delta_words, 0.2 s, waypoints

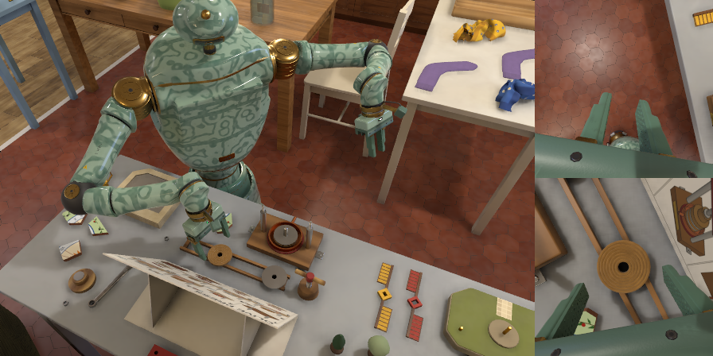R -160 949 621, 20 97 -16, -62 0 -78, 88. L 323 806 860, 22 94 -27, -78 0 -62, 30. Base. Camera 1008, -1 73 68, 100 1 0

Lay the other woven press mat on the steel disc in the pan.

R right 7 down 16 near 6 tipaway 0 L right 0
